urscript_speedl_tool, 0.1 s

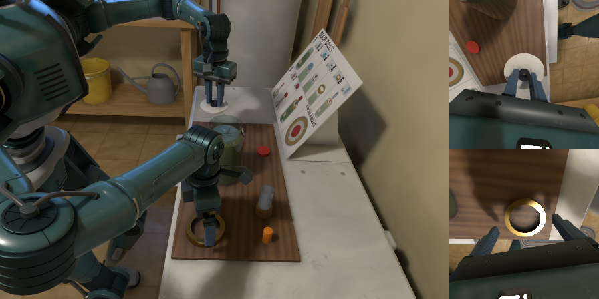R -26 555 439, 0 100 0, 24 -1 -97, 110. L -14 458 792, 0 100 0, -91 0 42, 23. Base. Camera 608, 2 63 78, 100 -4 0

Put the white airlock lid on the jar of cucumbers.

speedl(in_tool([0.000, 0.000, 0.000, 0.00, 0.00, 0.00]), a=5) # right
rq_move(0) # right
speedl(in_tool([0.092, -0.069, -0.204, 0.00, -0.01, -0.63]), a=5) # left
rq_move(254) # left
set_base([0.000, 0.000, 0.00])
